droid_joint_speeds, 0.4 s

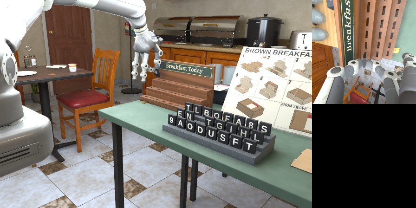R joints -49 59 -62 66 34 64 161, 825 221 158, 45 -3 -89, -89 6 -45, 6, tips 0 -15 176, 30 111 168, 0 14 178, -30 111 168. Torso joints 654. Base. Camera -73 -571 340, 72 63 -29, 66 -75 1

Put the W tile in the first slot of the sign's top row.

[0.04, 0.07, 0.01, -0.08, -0.01, 0.03, 0.04, 1.00, 0.000, 0.000, 0.000, 0.000, 0.000, 0.000, 0.000, 0.000, 0.000, 0.000, 0.000, 0.000, 0.000, 0.000, 0.000, 0.000]
